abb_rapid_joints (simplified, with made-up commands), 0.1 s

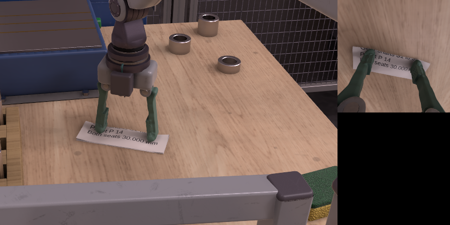R joints -25 76 62 0 42 51, 478 223 916, 0 0 -100, -43 -90 0, 73. Camera -295 372 1443, 81 -23 -53, -24 -97 5
MoveAbsJ [-25.0,76.4,61.6,0.0,41.8,50.7], v10, fine, tool0;
g_MoveTo 72.6;

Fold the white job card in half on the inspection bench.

MoveAbsJ [-25.0,76.8,61.4,0.1,41.7,50.6], v20, fine, tool0;
g_MoveTo 72.4;
